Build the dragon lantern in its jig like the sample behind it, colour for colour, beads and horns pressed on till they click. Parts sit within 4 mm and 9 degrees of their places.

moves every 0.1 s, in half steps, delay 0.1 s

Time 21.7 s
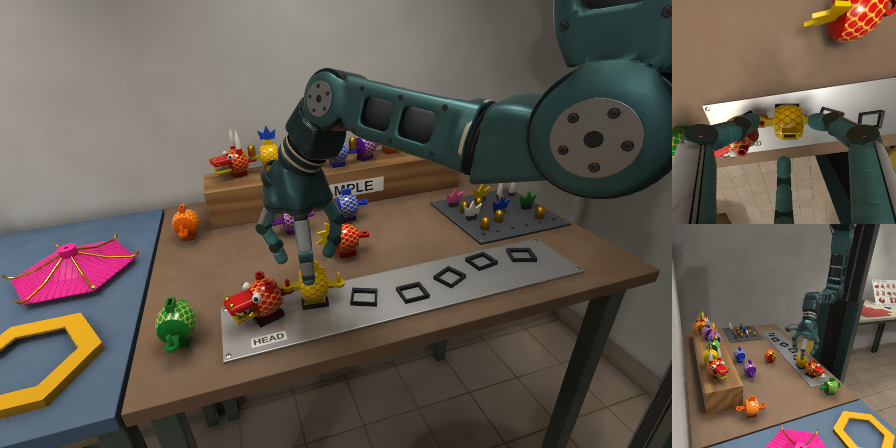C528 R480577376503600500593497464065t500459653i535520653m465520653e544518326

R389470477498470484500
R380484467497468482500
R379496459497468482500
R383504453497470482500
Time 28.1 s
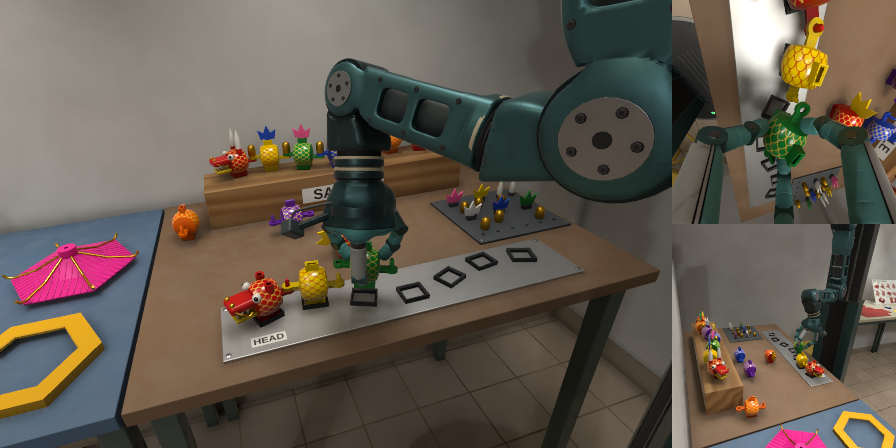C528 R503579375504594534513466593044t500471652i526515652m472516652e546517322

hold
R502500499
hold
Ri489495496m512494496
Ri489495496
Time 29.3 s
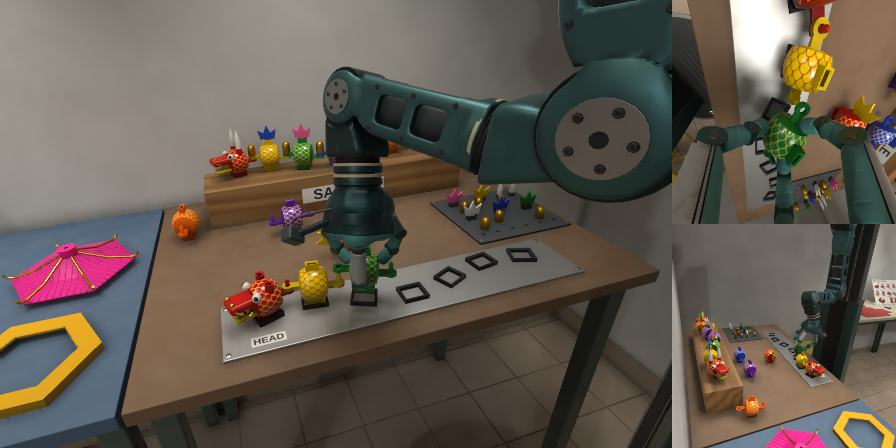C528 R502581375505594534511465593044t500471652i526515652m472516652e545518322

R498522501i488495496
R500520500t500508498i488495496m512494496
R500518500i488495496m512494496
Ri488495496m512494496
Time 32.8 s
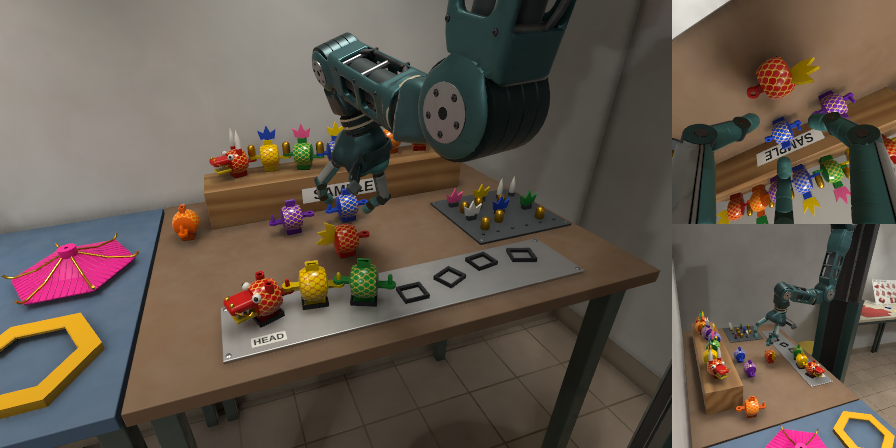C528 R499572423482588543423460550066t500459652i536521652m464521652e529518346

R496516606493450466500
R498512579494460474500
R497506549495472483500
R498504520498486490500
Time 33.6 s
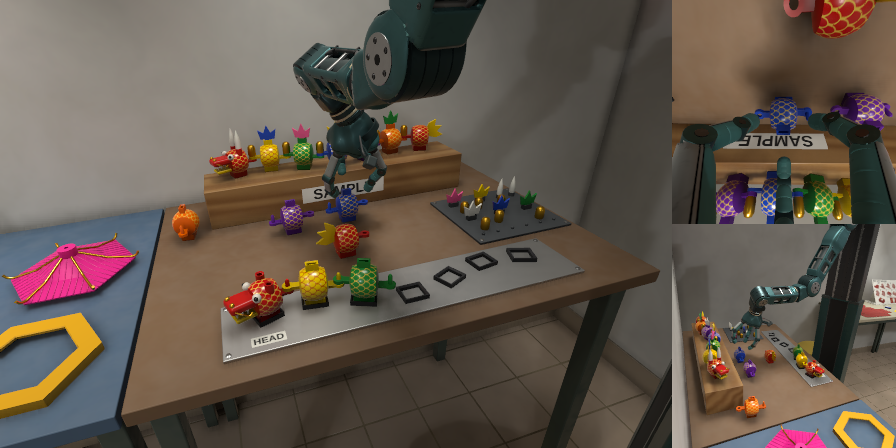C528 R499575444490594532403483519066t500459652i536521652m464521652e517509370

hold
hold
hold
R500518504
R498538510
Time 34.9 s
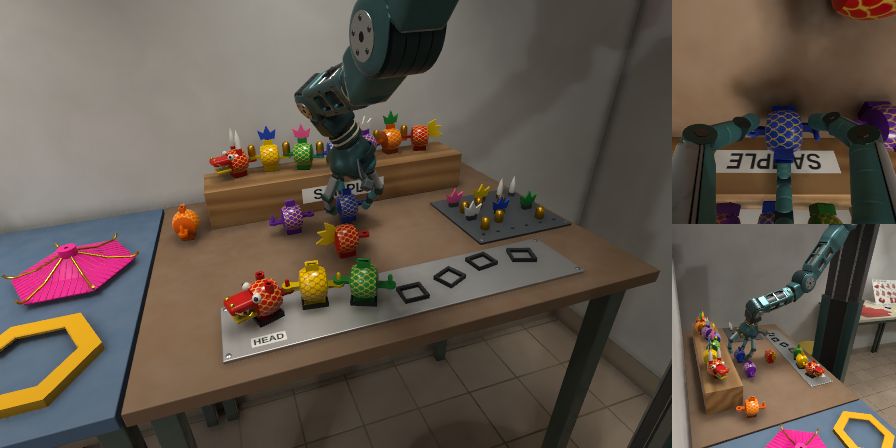C528 R498587448490594532403483519066t500459652i536521652m464521652e513504378

Rt500503500i498499500m502499500
Rt500505500i496497500m504498500
Rt500505500
Rt500505500i496497500m504498500
Rt500505500i496497500m504498500
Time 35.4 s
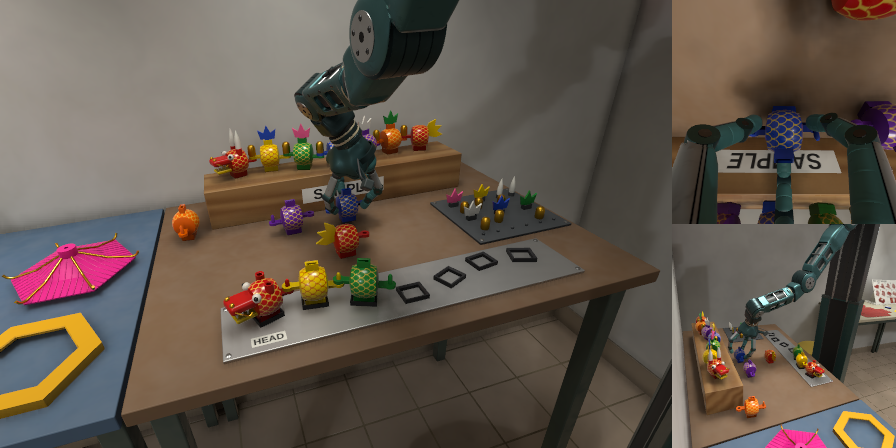C528 R498587448490594532403483519058t500463652i532519652m467519652e513504378

Rt500505500i496498500m504498500
Rt500505500i496498500m504498500
Rt500505500i496497500m504498500
Rt500499500i500500499m504498500
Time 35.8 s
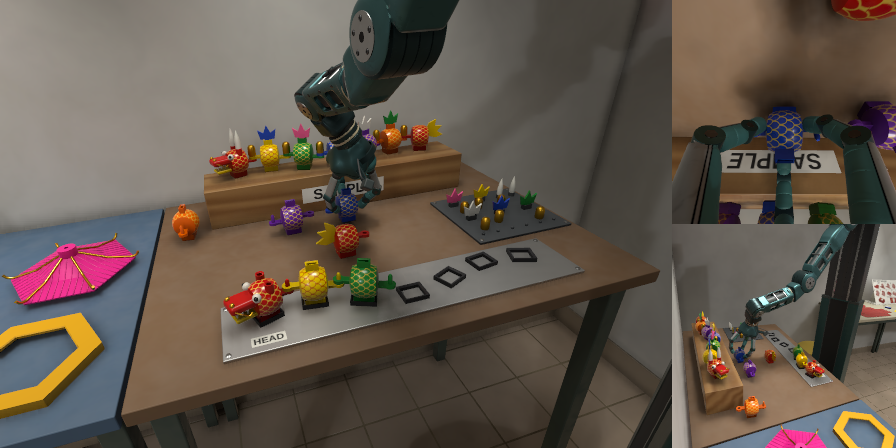C528 R498587448490594532403483519049t500468653i529517653m471517652e513504378

Rt500499500m504498500
Rt500504499i496498499m502499499
R500502500t500508498i491495498m505497498
Rt500511496i487492496m509495496
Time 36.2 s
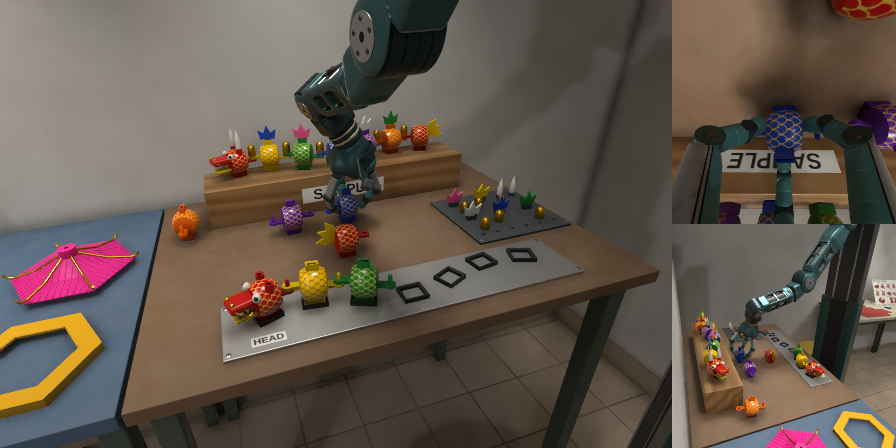C528 R498587448490594532403483519046t500469653i528516652m474515652e513504378

Rt500511496m510494496
Rt500510497
Ri488492496
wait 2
R500480500
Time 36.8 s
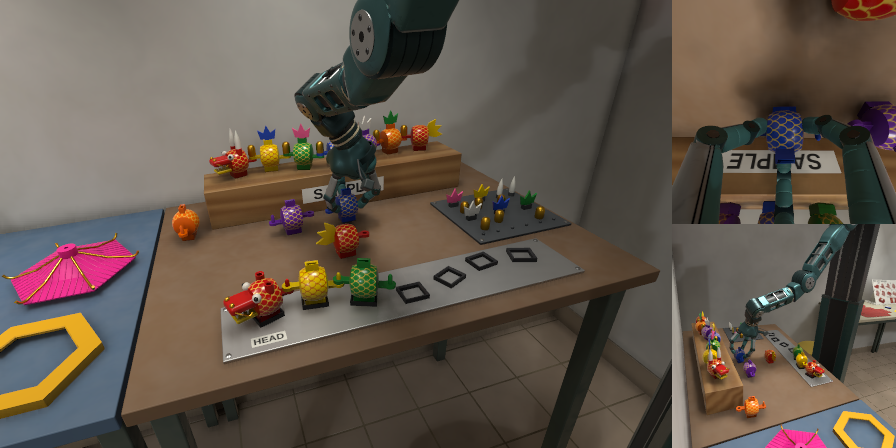C528 R498587448490594532403483519044t500470652i528516652m475515652e513504378

R499460498503504501500
R503466492503518503500
R511482485504536505500
R518492475506556508500i488492496m508496498
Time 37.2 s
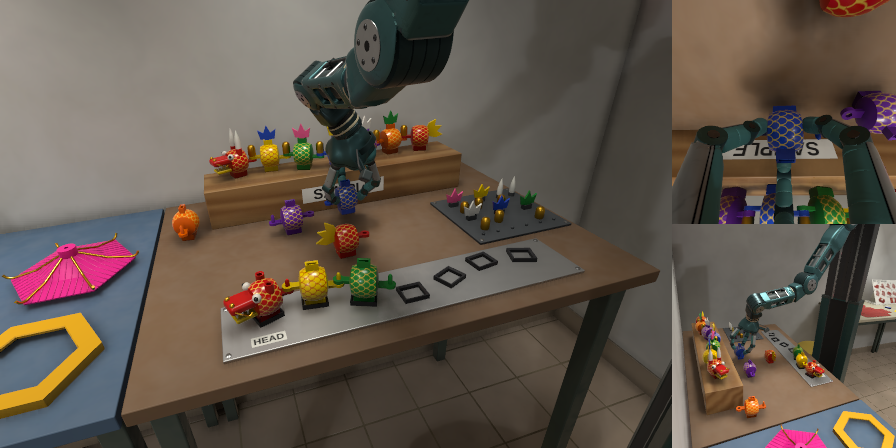C528 R498582447491594534405482524043t500470652i528516652m476514651e515506375

R525498466507568512500i488492496
R531500459507574512500i488491496
R532500457507576512500i488491496m508496497
R534500456506578510500i488491496
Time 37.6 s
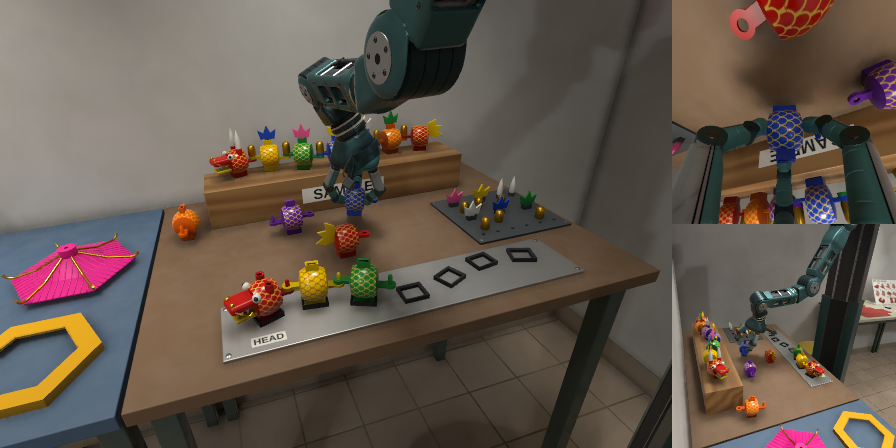C528 R503581441502591541428473564043t500470652i528516653m476514652e518509370

R535500453506578510500i488491495
R534500451506576510500i488491495
R534500451506576510500i488491495
R532500448506576510500i489491496
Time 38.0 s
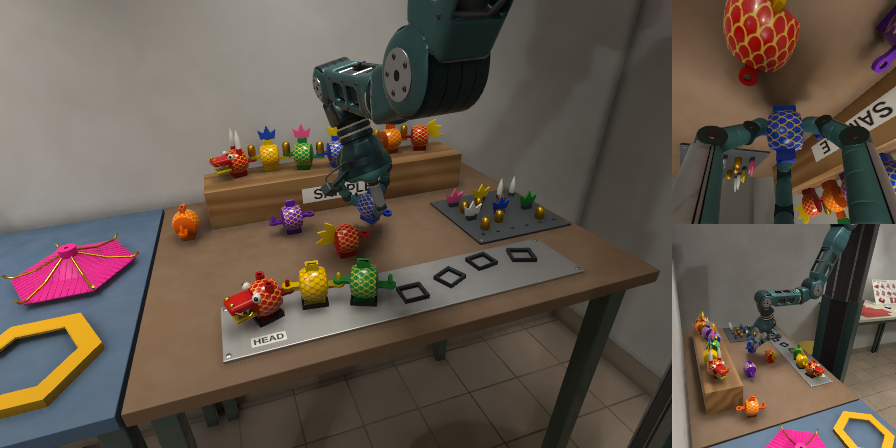C528 R512580429520590539483464592043t500470652i528516653m476514652e524514362

R529500445504578509500i489491496
R525498440502578510500i489490496
R522496437498578510500i489490495
R518492434495576509500i489490495
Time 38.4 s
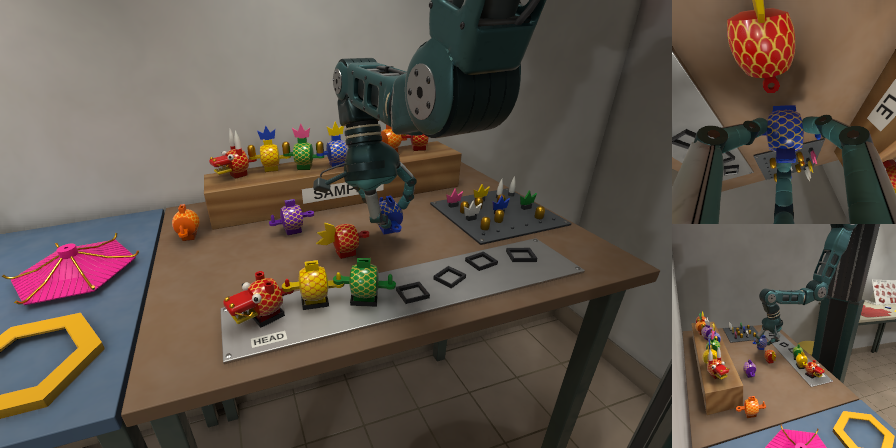C528 R517580418532591528531462587043t500470652i528516653m476514652e527516356

R517488432493576509500i489490495
R518486430489578511500i489490495
R516484428487576510500i489490495m507496497
R514484429486576508500i489490495
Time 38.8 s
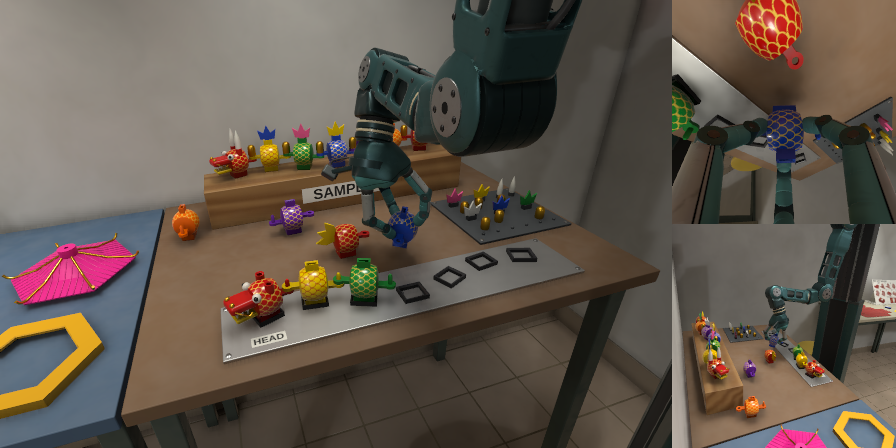C528 R521578403534594504577470557043t500470652i528516653m476514652e532518347

R510488429486576508500i489490496
R504500431487574510500i489490496
R500510437486570508500i489490496
R495516452490556506500i489490496m507497498
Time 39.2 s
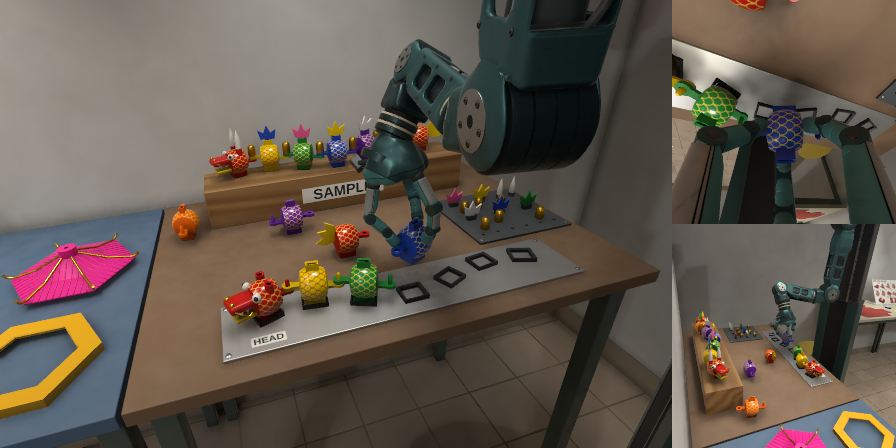C528 R523576387521595478598480509043t500470652i528516653m476514652e535519336

R494516470494538502500t500510497i489490495
R498512484496518502500i489489495m507497498
R500504496498506501500i489489495
R500500500i489490496
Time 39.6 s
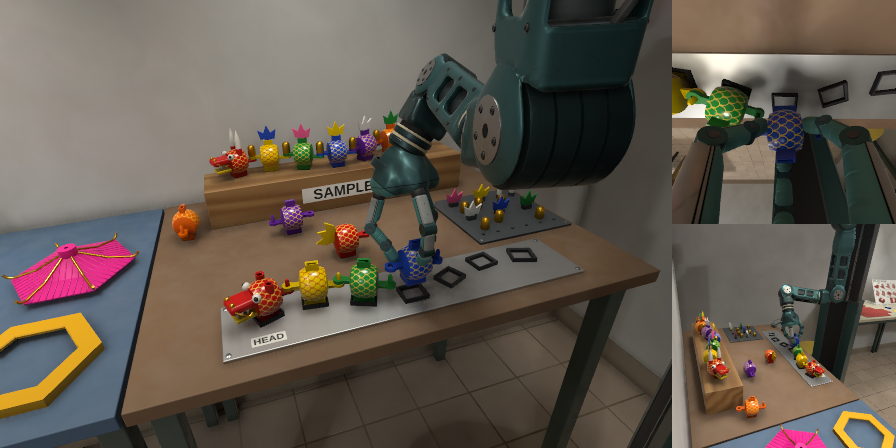C528 R522579379510594467597483481043t500470652i528516653m475514652e535519328

Ri489490496m507497498
R500500500i489489496m507497498
Ri489489495m507497498
Ri489489495m507497498
Ri489489495m506497498
Ri489489495
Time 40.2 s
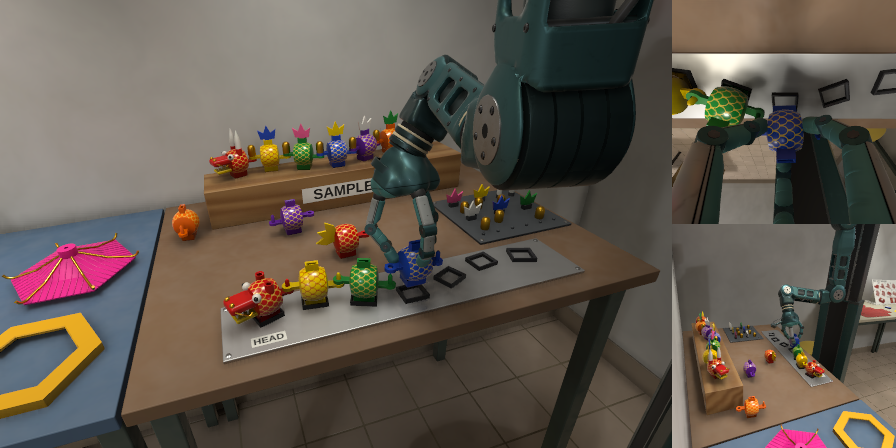C528 R522579379510594467597483480043t500471652i528516653m475514652e535519328

Ri489489495m506497498
Ri489489495m506497498
R501504502496502495500i489489495m506497498
R499508503492504492500i489489495m506497498
R499514503495504493500i489489495m506497498
R500520500i489489495m506498498
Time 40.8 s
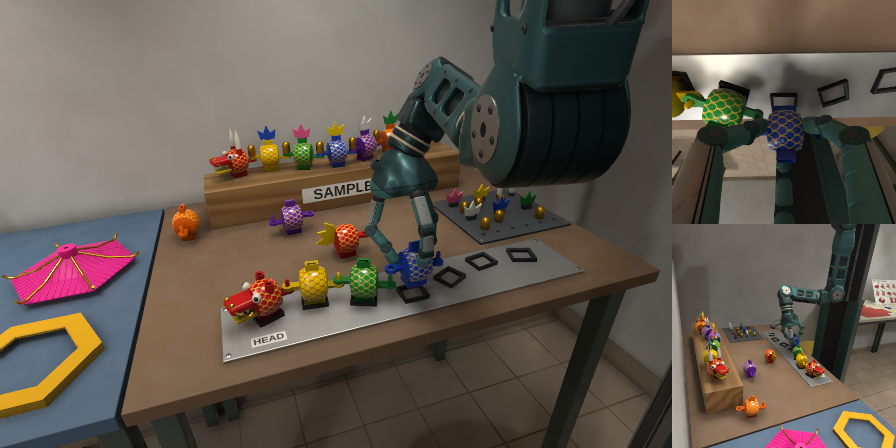C528 R522580379512593465596480479043t500471652i528516653m475514652e535519330

R500520500i490489495m506498498
R499518498i490489495m506498498
R500516500i490489495m506498498
R500514500i490489495m506498498
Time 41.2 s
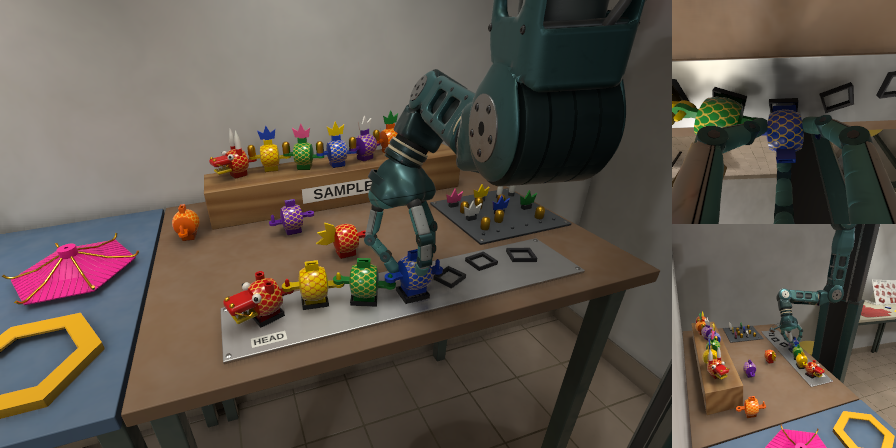C528 R522584379513592464595478479043t500471652i528516653m475514652e535519331

R500508500i490489495m506498498
Ri490489495m506498498
Ri490489496m506498498
Ri490489496m506498498
Rt500507498i492492497m505498499
Rt500502499i497497499m502499500
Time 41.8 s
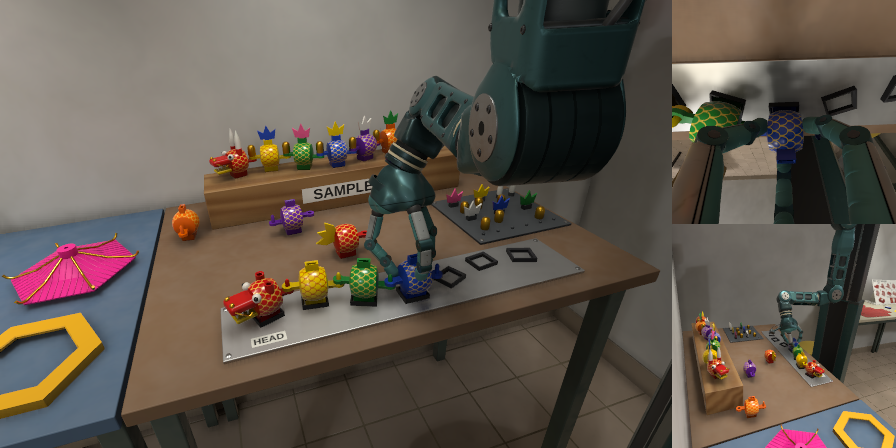C528 R522586379513592464595479479044t500471652i528516652m475514652e535519331

Rt500499500i501500500m499500500
Rt500499500m499501500
Rt500498500i501501500m498501500
R500502500t500498500i502501500m498501500
Rt500493500i505503500m495503500
Rt500493500i506503500m494504500
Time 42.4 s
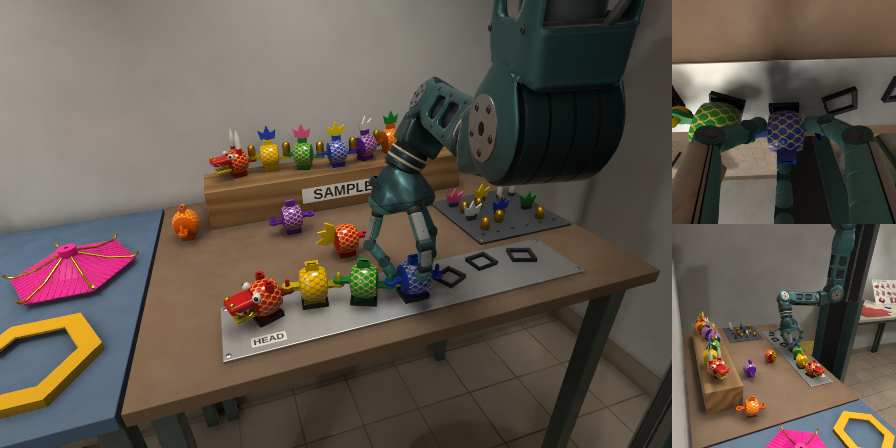C528 R522586379513592464595478479050t500468653i531518653m473516652e535519331

Ri503502500
hold
Ri499499500
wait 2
R497480508t500498500i502501500m497501500
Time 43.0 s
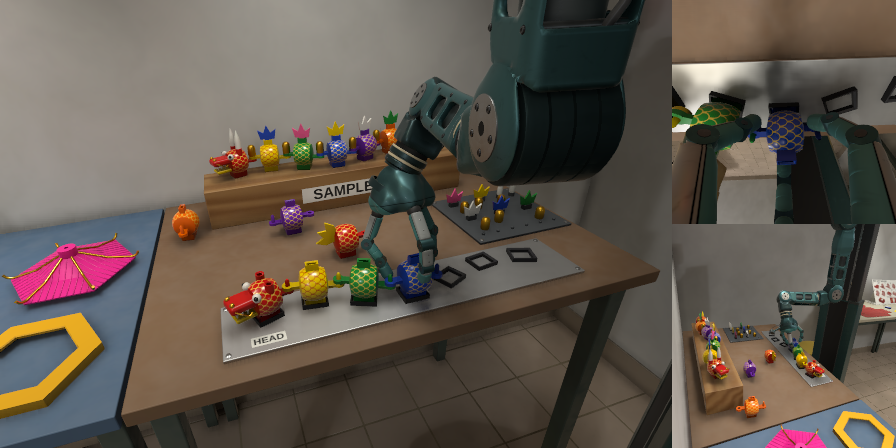C528 R522586379513592464595479479061t500461653i534520653m467519652e535519331

R494462516
R491452521t500498500
R483454527501500502500
R461460547507498506500
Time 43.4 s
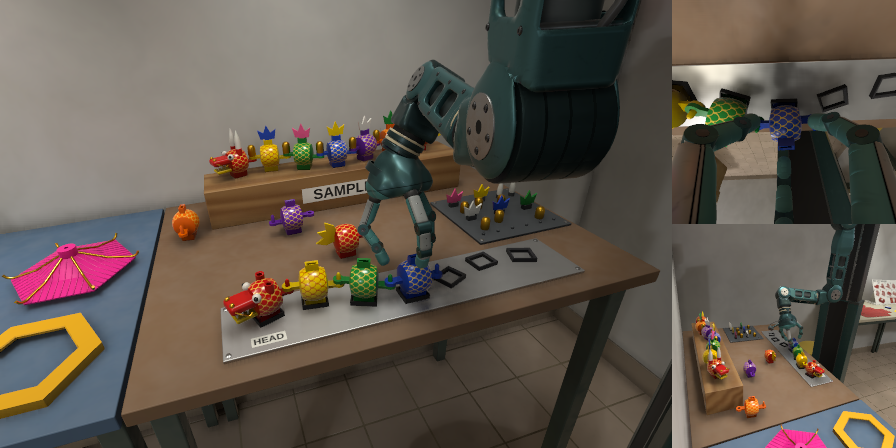C528 R521579382513593464595479479065t500459653i535520653m465520652e535519333

R436466565512498508500
R421474580516498506500
R411482589516498508500
R406488593516498508500
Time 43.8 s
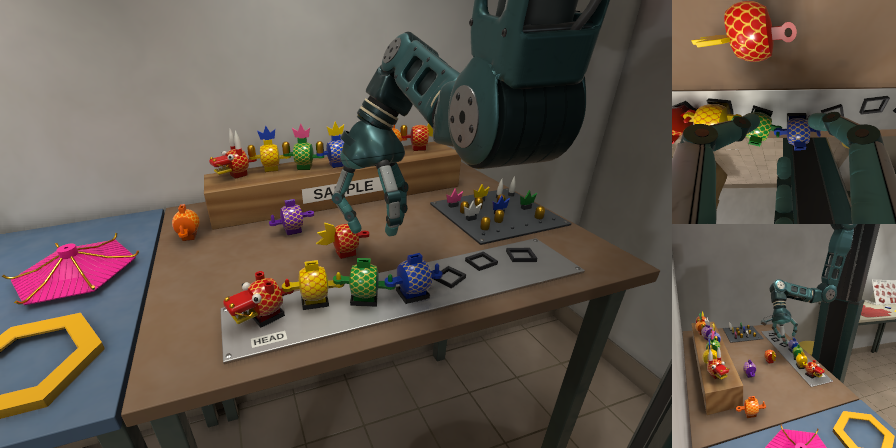C528 R508572395509595472596484478066t500459653i536521653m464521652e533519343

R406494593518498508500
R408502592519498509500
R408508592521498509500
R412512591520498507500
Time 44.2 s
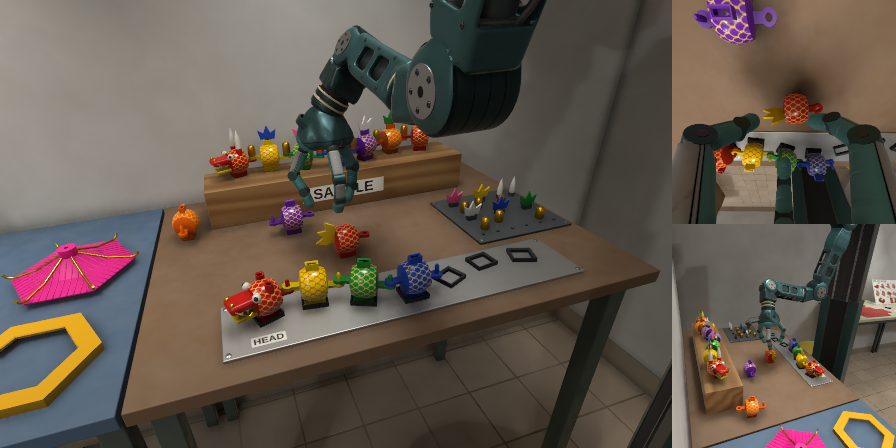C528 R488571415504599484597492479066t500459653i536521653m464521652e526515359

R417516586519498505500
R435516568517500504500
R459514547512500504500
R481508523508500503500
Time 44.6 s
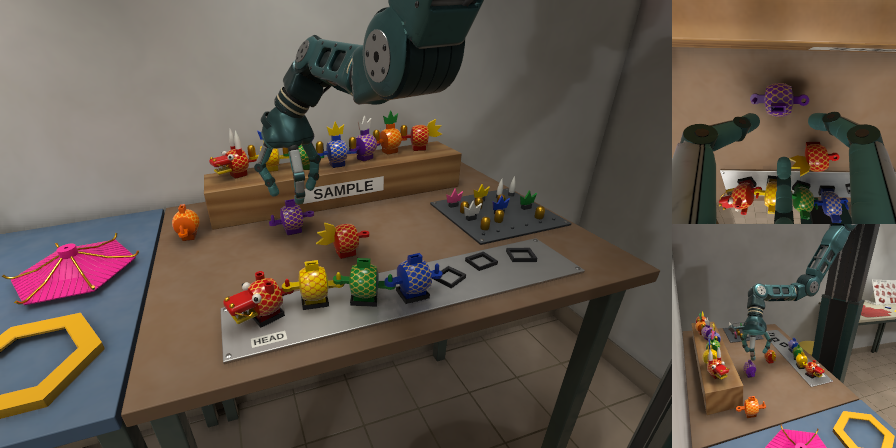C528 R470573433501600496598498479066t500459653i536521653m464521652e516508373

hold
hold
hold
hold
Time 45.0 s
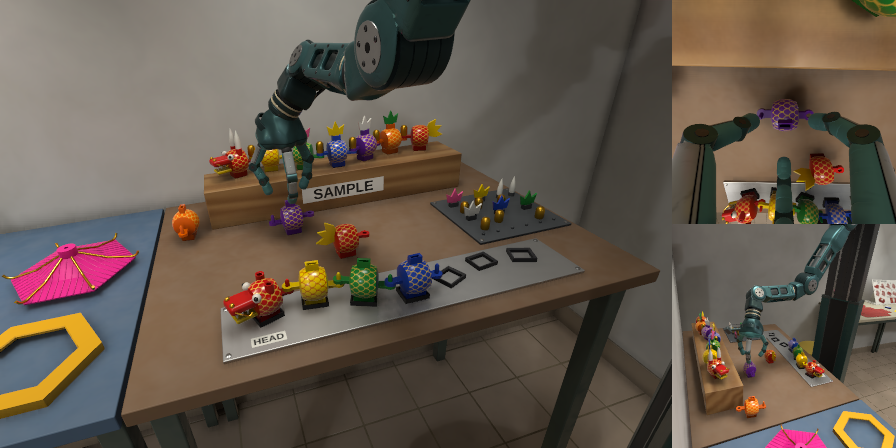C528 R468574436500600500598500479066t500459653i536521653m464521652e515506375

hold
hold
hold
R503520501
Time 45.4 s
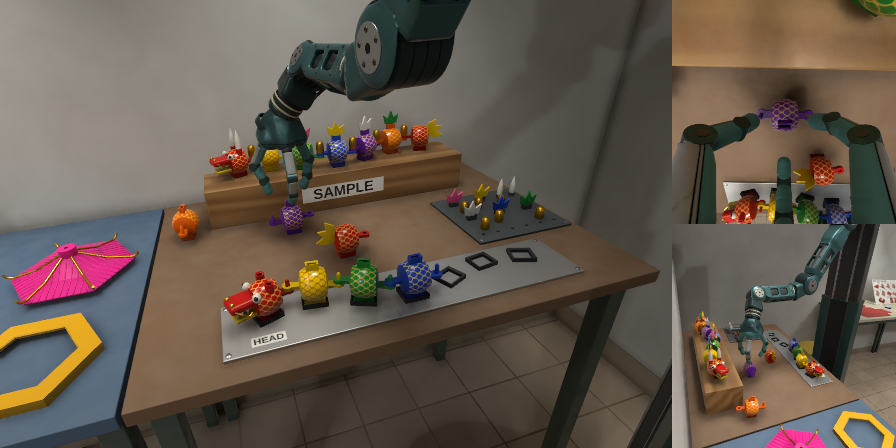C528 R468574436500600500598500479066t500459653i536521653m464521652e515506374

R503540501
R501548502
R499546503
R500538500
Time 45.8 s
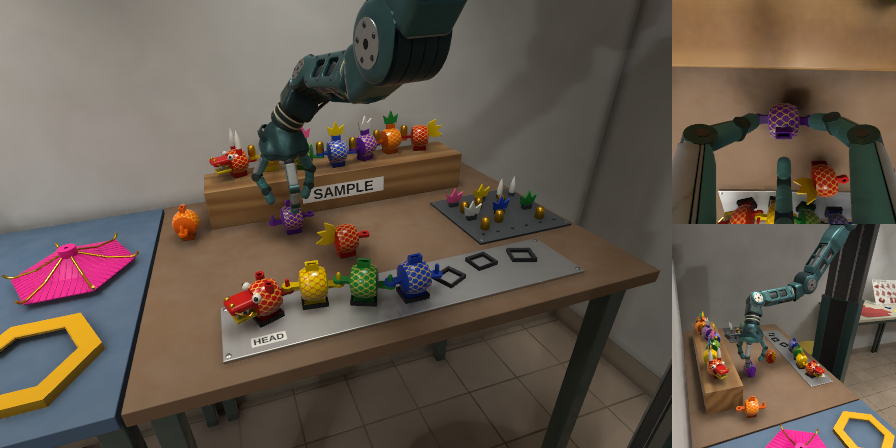C528 R468581437500600500598500479066t500459653i536521653m464521652e514505376

R500526500502500499500
hold
R499502498
hold
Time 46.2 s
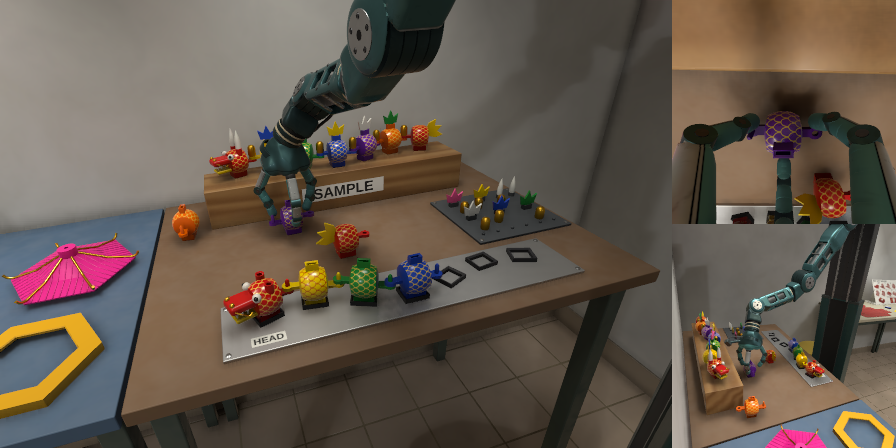C528 R468587437500600500598500479066t500459653i536521653m464521652e513503379

hold
Rt500503500i497498500m502499500
Rt500505500i495497500m504498500
Rt500505500
Rt500505500i495497500m504498500
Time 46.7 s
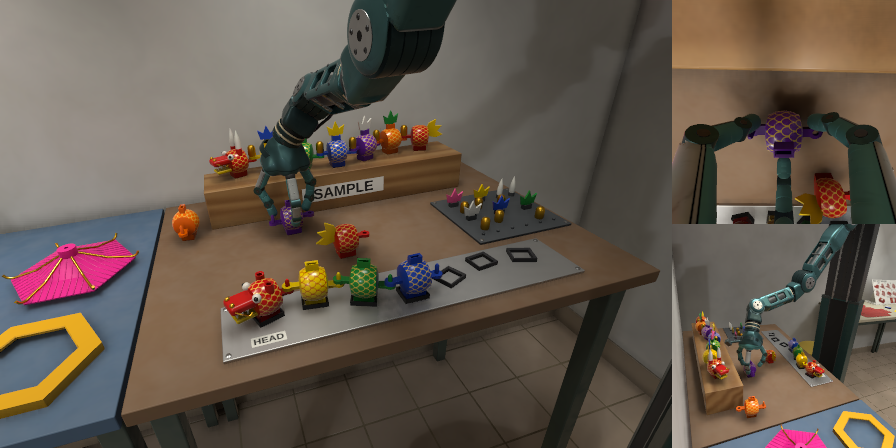C528 R468587437500600500598500479061t500461653i534519653m466520652e513503378

Rt500505500i495497500m504498500
Rt500505500i495497500m504498500
Rt500505500i495497500m504498500
Rt500501500i499500500m504498501
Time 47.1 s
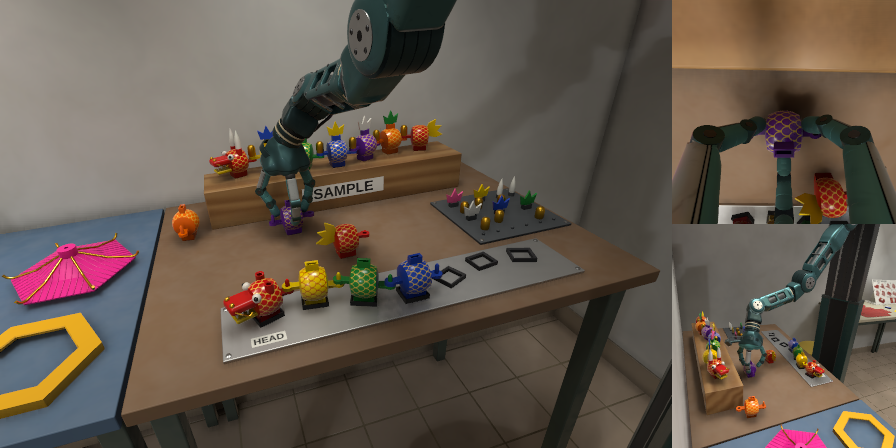C528 R468587437500600500598500479050t500467653i528516653m470517652e513503378

hold
Rt500502499i498499499m501500500
Rt500506498i493496497m504498498
Rt500509497i489493496m508495496
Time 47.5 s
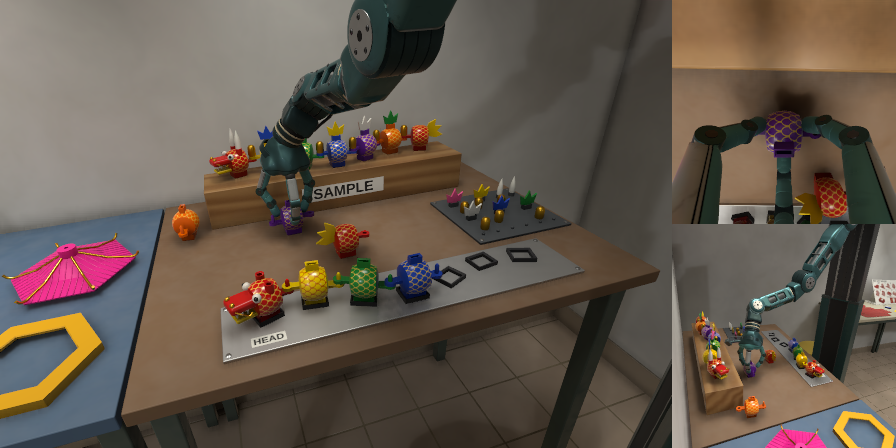C528 R468587436500600500598500479048t500468653i528516653m473516653e513503378

Rt500511497i487492495m511494496
Rt500510497
R500500500
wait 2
R500480500
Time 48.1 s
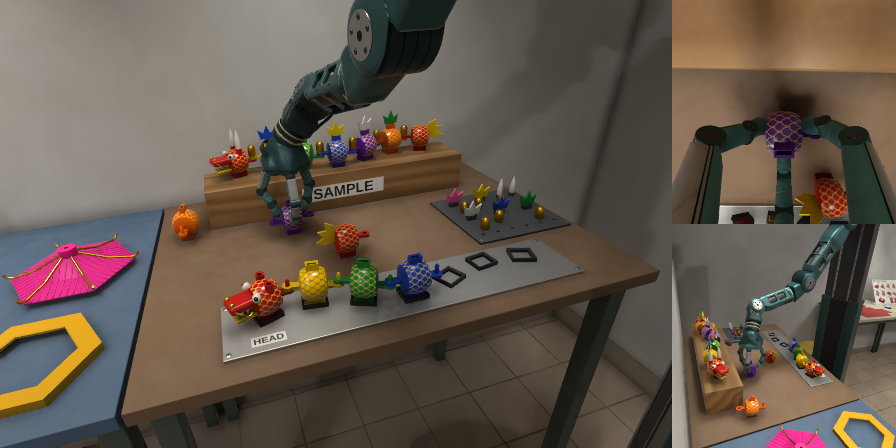C528 R468587436500600500598500479045t500469652i527515652m474515652e513503378

R503462501500496500500
R509466501503484497500
R517482499506470493500
R532490500509450490500
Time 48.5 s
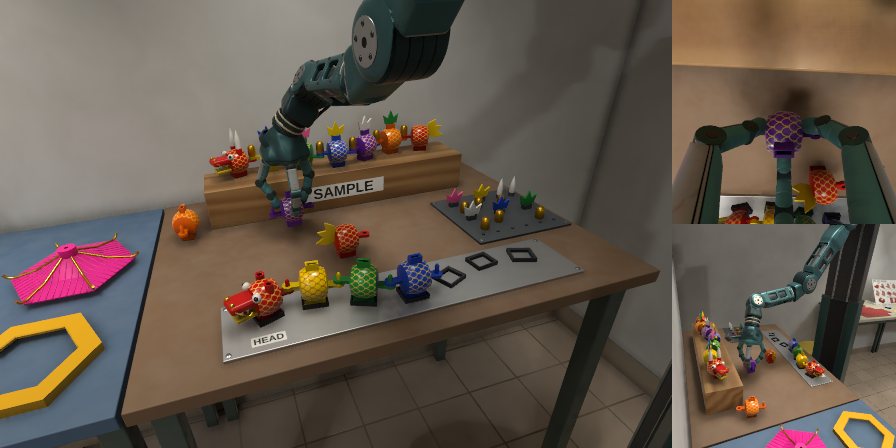C528 R469582437501600501599499484045t500469652i527515652m474515652e514505376

R546494502510436487500
R555496503512430486500
R560494503512428486500
R565494501511426485500
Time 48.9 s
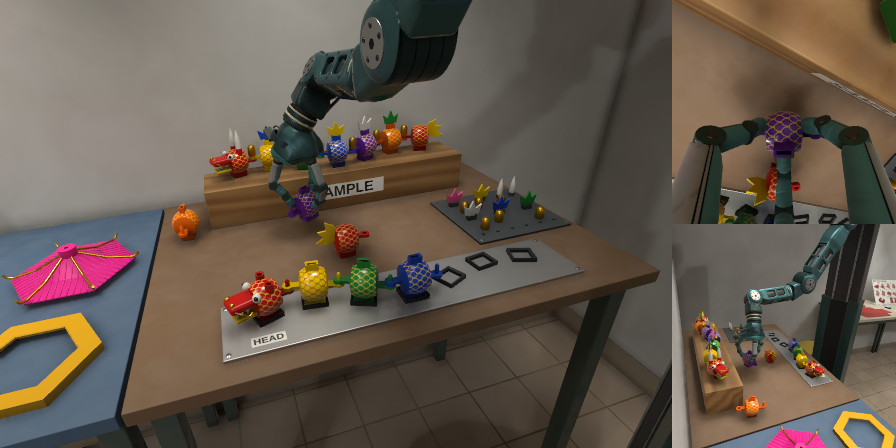C528 R478580437507599511596490527045t500469652i527515652m474515652e517506377

R567496500511426485500
R568498498511428485500
R569498493512428486500
R566498486510426487500
